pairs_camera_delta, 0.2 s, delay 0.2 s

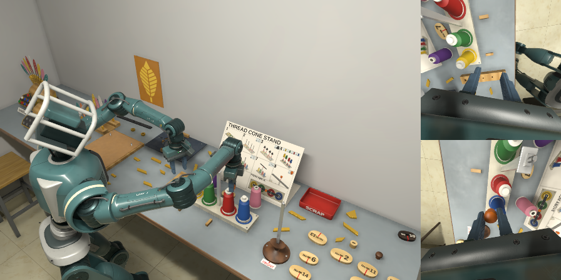R 91 194 1434, 3 82 57, 29 -56 78, 25. L -133 122 1463, 2 82 58, -84 33 -43, 42. Base. Camera 1204, -2 -82 -58

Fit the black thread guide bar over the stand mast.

R: position x=+0 y=+0 z=+0 grip=-25 | L: position x=+0 y=+0 z=+0 | base forward=-20 left=+68 turn_left=-6.3
